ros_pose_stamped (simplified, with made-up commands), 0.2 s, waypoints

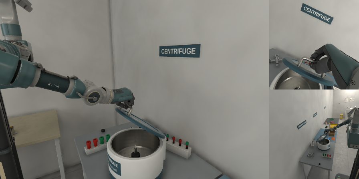R 475 -367 359, 46 30 -83, 87 1 49, 0, tips 16 39 124, 25 55 126, 6 51 123, -10 43 56, -22 42 51. Base. Camera 189 -967 605, 46 85 -25, 88 -48 -3
pose: {position: {x: 0.4746, y: -0.3671, z: 0.3591}, orientation: {x: 0.645, y: 0.708, z: 0.279, w: 0.072}}
gripper: {position: 0.0000}
thumb: {thumb_x: 0.0164, thumb_y: 0.0386, thumb_z: 0.1238}
index: {index_x: 0.0252, index_y: 0.0551, index_z: 0.1256}
middle: {middle_x: 0.0057, middle_y: 0.0507, middle_z: 0.1233}
ring: {ring_x: -0.0100, ring_y: 0.0430, ring_z: 0.0556}
little: {little_x: -0.0218, little_y: 0.0415, little_z: 0.0510}
base: {forward: 0.0000, left: 0.0000, turn_left: 0.000}

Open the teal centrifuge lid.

pose: {position: {x: 0.4851, y: -0.3711, z: 0.3697}, orientation: {x: 0.652, y: 0.706, z: 0.268, w: 0.064}}
thumb: {thumb_x: 0.0181, thumb_y: 0.0590, thumb_z: 0.1150}
index: {index_x: 0.0211, index_y: 0.0414, index_z: 0.1197}
middle: {middle_x: 0.0054, middle_y: 0.0464, middle_z: 0.1206}
ring: {ring_x: -0.0102, ring_y: 0.0433, ring_z: 0.0554}
little: {little_x: -0.0214, little_y: 0.0415, little_z: 0.0510}
base: {forward: -0.0001, left: -0.0002, turn_left: -0.001}
